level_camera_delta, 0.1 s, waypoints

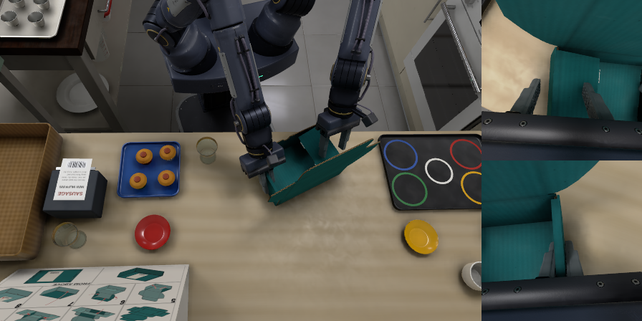R 117 853 303, 25 83 -50, -89 0 -45, 9. L 294 800 401, 6 91 -42, -88 -15 -44, 60. Base. Camera 875, 4 91 41, 100 -5 0

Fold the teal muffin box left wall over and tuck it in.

R500512500499500499498 L503534496491498481500 B500500500
